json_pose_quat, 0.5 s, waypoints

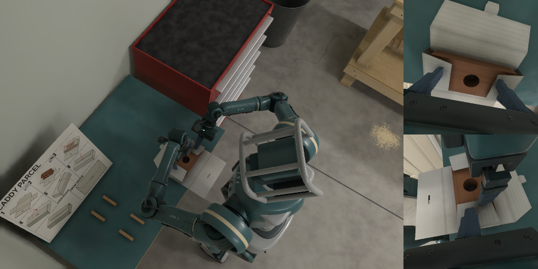R 381 -63 54, -8 62 -78, 99 14 1, 0. L 397 21 52, -13 -3 -99, 16 -99 1, 110. Base. Camera 72 446 1491, 21 -36 -91, -76 -64 8
{"right": {"position": [0.381, -0.063, 0.054], "rotation": [0.246, -0.617, -0.715, -0.219], "gripper": 0.000}, "left": {"position": [0.397, 0.021, 0.052], "rotation": [0.011, 0.995, 0.078, -0.067], "gripper": 0.110}, "base": [0.000, 0.000, 0.000]}

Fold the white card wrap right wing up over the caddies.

{"right": {"position": [0.381, -0.063, 0.053], "rotation": [0.245, -0.617, -0.715, -0.219]}, "left": {"position": [0.398, 0.021, 0.042], "rotation": [0.003, 0.995, 0.078, -0.067]}}
